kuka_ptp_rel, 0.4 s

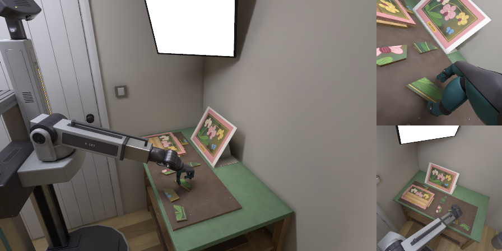R joints 13 75 95 33 -52 -61, 674 -53 53, -1 0 -100, 84 54 0, 60, tips 15 10 122, 23 85 123, 6 85 123, -8 31 78, -18 32 70. Torso joints 706. Base. Camera 491 -1055 868, 18 89 -42, 98 -20 0

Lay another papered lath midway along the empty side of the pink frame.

PTP_REL {A1 0.04, A2 -0.42, A3 1.0, A4 0.39, A5 0.28, A6 -0.47}
